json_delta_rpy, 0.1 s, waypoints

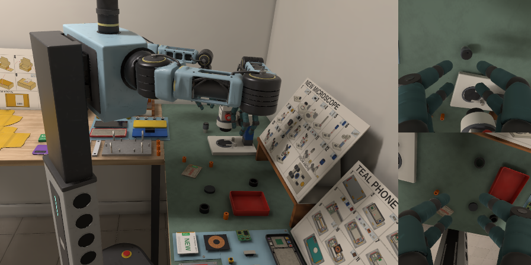R 434 -238 1022, -1 0 -100, -25 -97 0, 38, tips 19 -27 131, 19 27 131, -19 27 131, -19 -27 131. L 565 133 946, 7 -5 -100, 96 -27 8, 32, tips 18 24 131, 19 -24 131, -19 -24 131, -19 24 131. Base. Camera -353 -959 1530, 56 69 -46, 79 -60 7

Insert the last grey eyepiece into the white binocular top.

{"right": {"position": {"x": -0.7, "y": 0.4, "z": 0.4}, "rotation": {"roll": 0.0, "pitch": 0.0, "yaw": -0.5}, "middle": {"middle_x": 0.0, "middle_y": 0.8, "middle_z": 0.3}}, "left": {"position": {"x": 11.7, "y": -3.3, "z": -44.8}, "rotation": {"roll": 2.8, "pitch": 3.5, "yaw": 1.3}, "index": {"index_x": 0.0, "index_y": -0.1, "index_z": 0.0}, "middle": {"middle_x": 0.0, "middle_y": -0.1, "middle_z": -0.1}, "ring": {"ring_x": 0.0, "ring_y": 0.0, "ring_z": -0.1}}, "base": {"forward": -0.1, "left": 0.1, "turn_left": 0.0}}
